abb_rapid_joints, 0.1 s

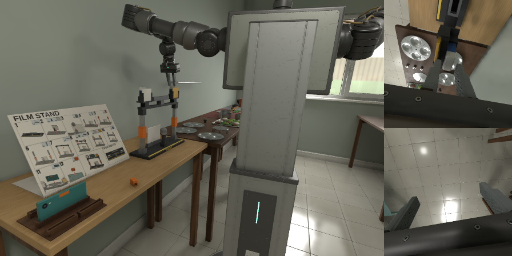R joints 116 30 -116 99 -74 20 157, 543 -250 370, 0 0 -100, 0 100 0, 110. L joints 18 107 -18 118 -67 9 110, 379 568 372, 28 -4 -96, 12 99 0, 26. Torso joints 856. Camera -851 25 417, 93 30 -23, 32 -95 4
T_ROB_R: MoveAbsJ [115.9,29.9,-115.9,98.9,-74.4,20.1,156.7], vmax, fine, tool0;
T_ROB_R: g_MoveTo 110.0;
T_ROB_L: MoveAbsJ [17.6,106.6,-18.0,117.9,-66.9,9.1,109.8], vmax, fine, tool0;
T_ROB_L: g_MoveTo 26.0;
Set_torso [856.4];

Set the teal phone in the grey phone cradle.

T_ROB_L: MoveAbsJ [17.3,107.4,-16.3,117.6,-67.7,10.6,109.8], vmax, fine, tool0;
T_ROB_L: g_MoveTo 35.2;
